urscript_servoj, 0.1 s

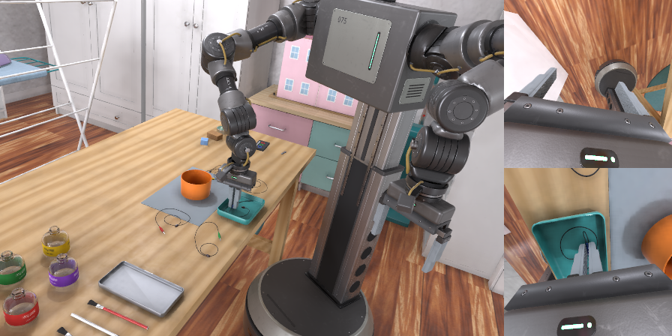R joints 73 3 -121 84 -56 -14 -44, 439 -60 23, 0 1 -100, 58 -81 -1, 5. L joints -49 124 17 115 -48 6 137, 414 479 250, 0 0 -100, 0 -100 0, 110. Torso joints 859. Base. Camera 1038 774 693, -55 -70 -46, -82 55 13
servoj([1.2747, 0.0588, -2.1142, 1.4679, -0.9792, -0.2376, -0.7710]) # right
rq_move(243) # right
servoj([-0.8533, 2.1716, 0.2941, 2.0047, -0.8344, 0.1007, 2.3896]) # left
rq_move(0) # left
set_torso([0.859])
set_base([0.000, 0.000, 0.0000])

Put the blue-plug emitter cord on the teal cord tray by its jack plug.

servoj([1.2740, 0.0569, -2.1139, 1.4677, -0.9802, -0.2383, -0.7691]) # right
rq_move(203) # right
set_base([0.000, 0.000, -0.0004])
